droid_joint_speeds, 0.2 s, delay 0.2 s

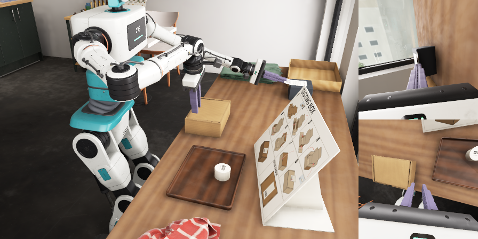R joints 83 48 -79 115 92 -84 72, 411 -130 161, 2 24 -97, -9 -97 -24, 25. L joints 48 42 -55 47 30 4 -56, 770 444 84, 97 -4 -24, -24 1 -97, 0. Torso joints 354. Base. Camera 608 -1210 685, -21 86 -47, 97 23 -1

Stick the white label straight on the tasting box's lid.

[0.00, -0.01, 0.00, -0.02, 0.00, 0.00, -0.01, 0.80, -0.08, 0.22, 0.19, 0.50, -0.02, -0.33, 0.01, 1.00, 0.000, 0.000, 0.000, 0.00]
